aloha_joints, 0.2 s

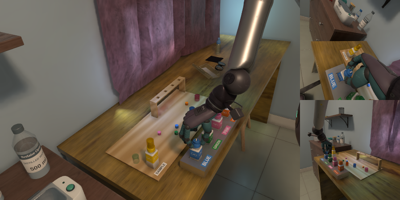R joints 29 60 42 132 15 -31 -65, 402 137 101, 0 0 -100, 79 61 0, 23, tips 15 26 124, 24 63 126, 7 66 125, -10 40 66, -21 39 59. Torso joints 762. Base. Camera 157 647 635, 54 -65 -54, -81 -59 -9
[0.508, 1.042, 0.734, 2.297, 0.263, -0.545, -1.142, 0.24, 0.015, 0.026, 0.124, 0.024, 0.063, 0.126, 0.007, 0.066, 0.125, -0.010, 0.040, 0.066, -0.021, 0.039, 0.059, 0.762, 0.000, 0.000, 0.000]

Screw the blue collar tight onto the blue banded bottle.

[0.479, 1.066, 0.759, 2.320, 0.375, -0.690, -1.092, 0.06, 0.016, 0.040, 0.122, 0.023, 0.060, 0.125, 0.006, 0.058, 0.123, -0.010, 0.040, 0.063, -0.021, 0.039, 0.057, 0.762, 0.000, 0.000, 0.000]
